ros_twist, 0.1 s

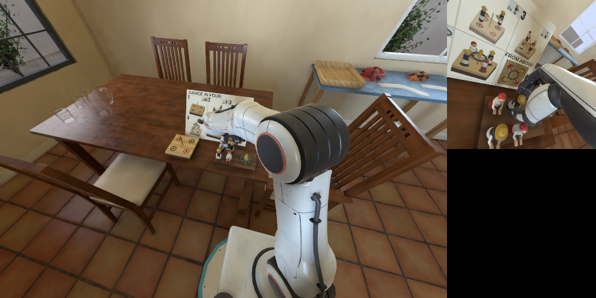R 600 272 851, 3 -5 -100, 90 -44 5, 38, tips 22 35 177, 33 94 178, 8 95 178, -14 57 94, -30 55 85. Camera 17 177 1487, 64 16 -76, 24 -97 0

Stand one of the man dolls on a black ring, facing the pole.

twist: {linear: {x: 0.000, y: 0.000, z: 0.000}, angular: {x: 0.00, y: 0.00, z: 0.00}}
gripper: {position: 0.030}
thumb: {thumb_x: -0.009, thumb_y: 0.018, thumb_z: 0.000}
index: {index_x: 0.000, index_y: -0.017, index_z: 0.000}
middle: {middle_x: 0.000, middle_y: -0.017, middle_z: 0.000}
ring: {ring_x: 0.000, ring_y: 0.000, ring_z: 0.000}
little: {little_x: 0.000, little_y: 0.000, little_z: 0.000}
